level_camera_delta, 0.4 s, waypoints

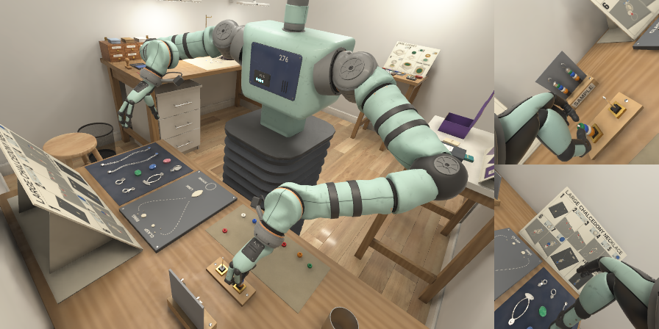R -282 363 701, 0 100 0, -69 0 -72, 81, tips 13 -10 103, 18 89 104, 3 90 105. L 42 529 314, 0 100 0, 69 0 72, 8, tips 14 -24 90, 15 -51 92, 5 -38 55. Base. Camera 582, 6 57 82, 99 -10 0

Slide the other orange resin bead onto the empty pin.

R500500500t500500500 L554485534499505499506t500503500i499495500m500501507
